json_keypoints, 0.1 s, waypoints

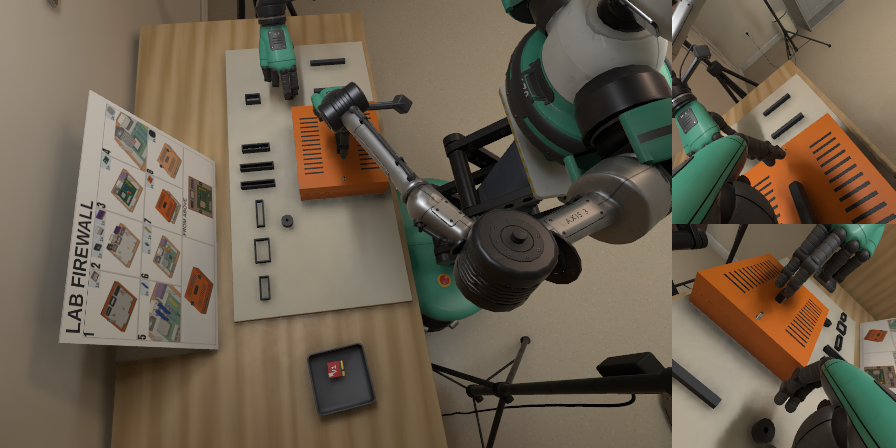R 543 -235 62, 1 0 -100, -9 100 0, 40, tips 15 19 124, 23 74 126, 7 74 125, -10 40 66, -22 39 59. L 446 -53 124, -1 3 -100, 1 100 3, 96, tips 15 12 123, 24 -105 125, 6 -106 125, -10 -41 66, -22 -39 59. Base. Camera 545 455 850, -8 -38 -92, -99 13 4
{"right": {"points": [542.4, -235.4, 181.9, 545.7, -265.0, 62.0, 540.4, -205.7, 61.9], "thumb": [14.7, 19.5, 124.2], "index": [23.4, 73.9, 125.7], "middle": [6.8, 74.0, 125.3], "ring": [-9.9, 40.1, 65.7], "little": [-21.5, 38.7, 59.3]}, "left": {"points": [446.4, -55.5, 244.0, 446.1, 5.5, 125.5, 445.4, -110.5, 122.6], "thumb": [14.8, 12.4, 122.9], "index": [23.9, -105.2, 124.5], "middle": [6.1, -106.0, 125.0], "ring": [-10.0, -40.5, 65.7], "little": [-21.7, -38.9, 59.4]}, "base": [0.0, 0.0, 0.000]}

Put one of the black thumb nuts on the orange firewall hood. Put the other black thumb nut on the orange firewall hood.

{"right": {"points": [542.3, -235.0, 182.5, 545.6, -264.7, 62.5, 540.4, -205.4, 62.5], "thumb": [14.9, 19.7, 124.2], "index": [23.3, 74.0, 125.7], "middle": [6.8, 74.1, 125.2], "ring": [-10.0, 39.3, 64.9], "little": [-21.2, 38.9, 58.1]}, "left": {"points": [450.7, -50.4, 243.6, 446.7, 8.6, 125.1, 452.9, -103.5, 122.2], "thumb": [14.8, 6.4, 123.9], "index": [23.9, -99.2, 125.5], "middle": [6.1, -99.1, 125.0], "ring": [-10.1, -40.8, 65.0], "little": [-21.0, -39.7, 58.6]}, "base": [0.3, 0.1, 0.000]}
